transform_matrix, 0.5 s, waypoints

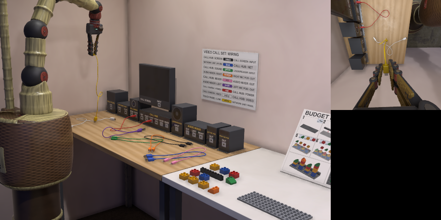R 560 284 1255, 2 19 -98, -100 5 -1, 18. Base. Camera -859 -1937 1451, 66 72 -21, 74 -68 0
matrix: -0.045 -0.999 0.017 0.560 -0.981 0.048 0.191 0.284 -0.191 -0.008 -0.982 1.255; gripper: 0.018
base: 0.000 0.000 0.000

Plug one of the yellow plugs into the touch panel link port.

matrix: -0.299 -0.952 0.069 0.553 -0.933 0.307 0.188 0.285 -0.200 -0.008 -0.980 1.446; gripper: 0.000
